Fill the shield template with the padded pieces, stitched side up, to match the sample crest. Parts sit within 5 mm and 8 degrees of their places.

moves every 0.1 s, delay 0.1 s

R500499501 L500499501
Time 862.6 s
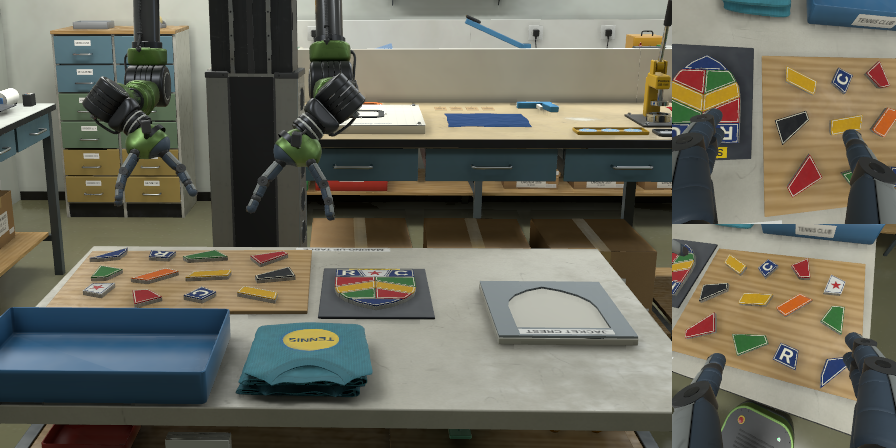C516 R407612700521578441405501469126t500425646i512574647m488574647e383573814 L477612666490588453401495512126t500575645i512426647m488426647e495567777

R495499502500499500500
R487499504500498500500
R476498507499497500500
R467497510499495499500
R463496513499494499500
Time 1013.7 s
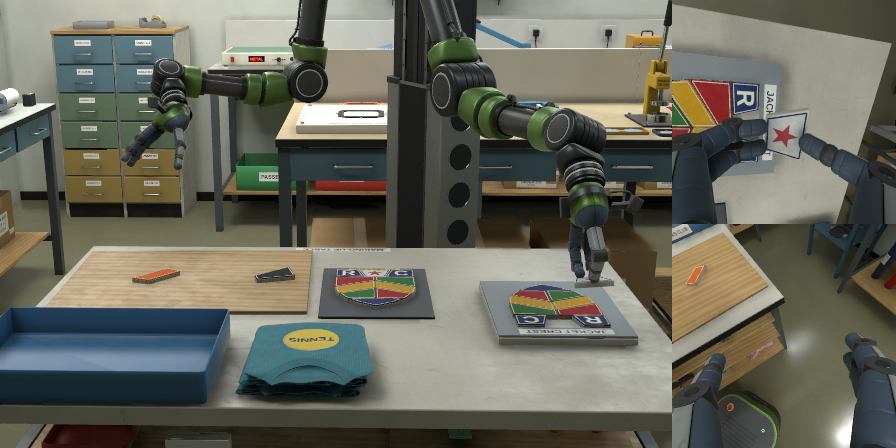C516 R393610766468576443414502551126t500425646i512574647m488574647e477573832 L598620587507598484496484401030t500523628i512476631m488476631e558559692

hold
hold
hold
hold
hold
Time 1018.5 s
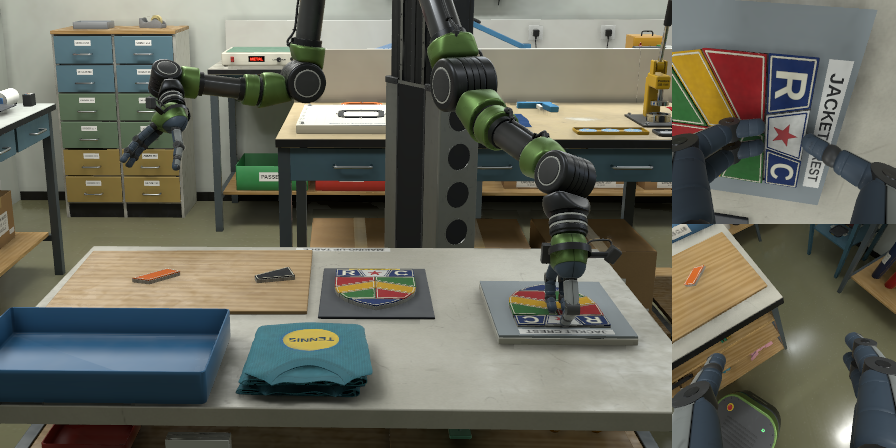C516 R392610766468576443414502551126t500425646i512574647m488574647e477573832 L591641600500600508497508400036t500526629i512473631m488473631e559556688

hold
L501494501
L501488501
L500479503496500498500
L499471505491500497500
L497462511486500496500
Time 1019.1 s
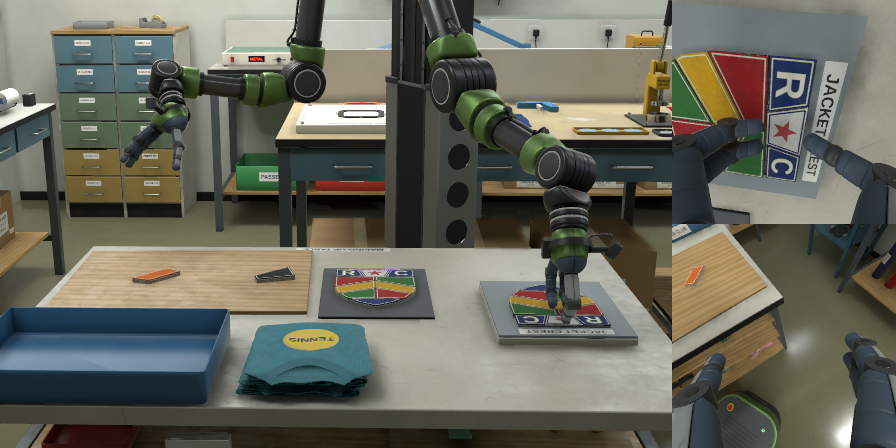C516 R392610766468576443414502551126t500425646i512574647m488574647e477573832 L591638600500600507497507400039t500528630i512472631m488472631e559557690

L495455517483500495500
L492452524482500495500
L489453529482500494500
L489458531484500495500
L489465530486500496500
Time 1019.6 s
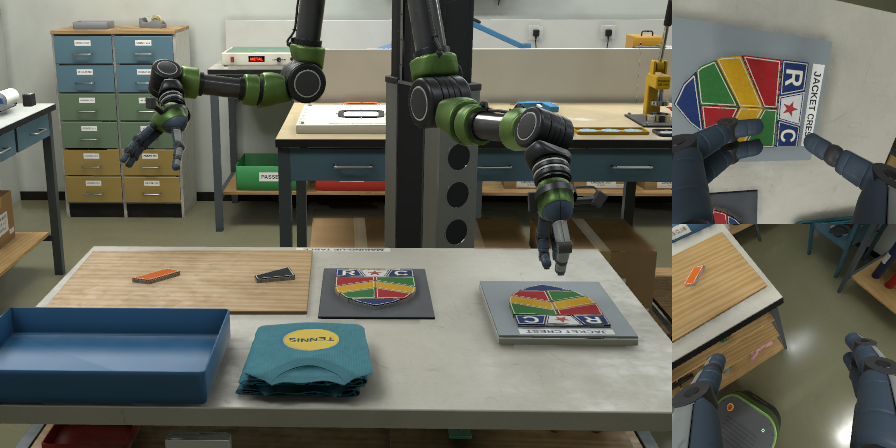C516 R392610766468576443414502551126t500425646i512574647m488574647e477573832 L588620606507598484496484401039t500528630i512472631m488472631e550569712

L491473526489501497500
L493480521492501498500
L497487514
L499494507498500500500
hold
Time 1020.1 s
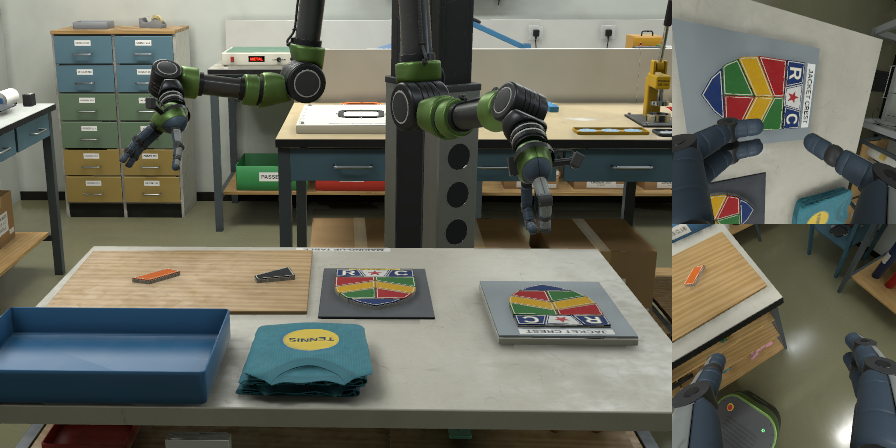C516 R392610766468576443414502551126t500425646i512574647m488574647e477573832 L584609616512594469494469405039t500528630i512472631m488472631e542573728

hold
hold
hold
hold
hold
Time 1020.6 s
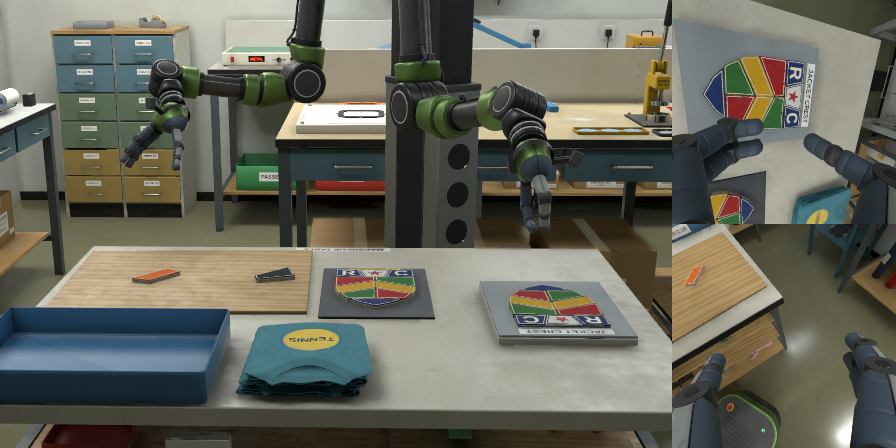C516 R392610766468576443414502551126t500425646i512574647m488574647e477573832 L584609616512594468495469405039t500528630i512472631m488472631e542573728

hold
L501499502
hold
hold
hold
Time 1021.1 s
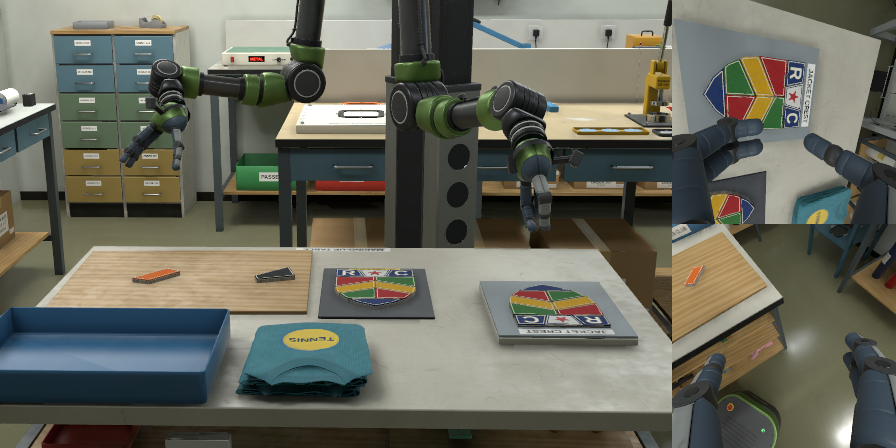C516 R392610766468576443414502551126t500425646i512574647m488574647e477573832 L584608617512594468495469405039t500528630i512472631m488472631e542573728

done
